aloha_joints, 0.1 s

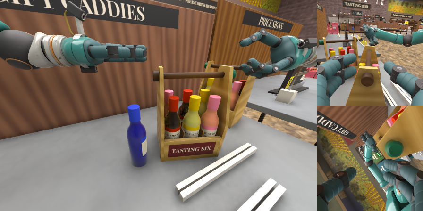R joints 27 57 1 79 144 -87 136, 449 -303 296, 10 100 0, -55 5 -83, 42, tips 0 -30 145, 12 29 146, -12 29 147. L joints 98 52 -110 89 -139 -53 -42, 473 -29 296, -9 -100 -2, -100 9 1, 42, tips 0 30 146, 12 -29 147, -12 -29 146. Torso joints 485. Base. Head -11 26. Camera 198 -18 294, 88 -18 -43, -20 -98 0
[1.705, 0.907, -1.916, 1.549, -2.434, -0.920, -0.732, 0.34, 0.000, 0.030, 0.146, 0.012, -0.029, 0.147, -0.012, -0.029, 0.146, 0.471, 0.994, 0.014, 1.373, 2.510, -1.511, 2.380, 0.34, 0.000, -0.030, 0.145, 0.012, 0.029, 0.146, -0.012, 0.029, 0.147, 0.485, 0.000, 0.000, 0.000, -0.200, 0.449]

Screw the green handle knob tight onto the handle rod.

[1.720, 0.918, -1.915, 1.557, -2.436, -0.920, -0.718, 0.34, 0.000, 0.030, 0.146, 0.012, -0.030, 0.147, -0.012, -0.029, 0.146, 0.480, 1.004, 0.021, 1.374, 2.519, -1.511, 2.395, 0.34, 0.000, -0.030, 0.145, 0.012, 0.029, 0.146, -0.012, 0.030, 0.147, 0.485, 0.000, 0.000, 0.000, -0.200, 0.449]
